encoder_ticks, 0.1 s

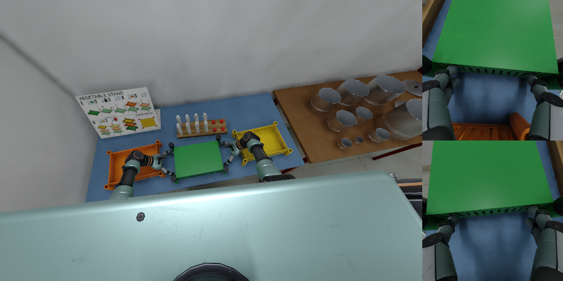R joints 10 2 55 40 -70 -18, 435 -118 46, 2 58 -81, 100 2 3, 121, tips 0 -70 145, 12 68 146, -12 68 147. L joints 3 12 61 55 -68 -17, 410 205 46, 11 -60 -79, -99 -13 -3, 121, tips 0 70 145, 12 -69 146, -12 -68 146. Torso joints 898. Base. Camera 115 -6 899, 45 -5 -89, -11 -99 0
2163,2068,2674,2505,1255,1845,121,0,-70,145,12,68,146,-12,68,147,2078,2189,2741,2670,1276,1857,121,0,70,145,12,-69,146,-12,-68,146,898,0,0,2048

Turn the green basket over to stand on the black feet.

2162,2060,2675,2504,1256,1848,120,0,-70,145,12,68,146,-12,68,146,2078,2180,2742,2667,1278,1860,120,0,69,146,12,-68,147,-12,-68,147,898,0,0,2048
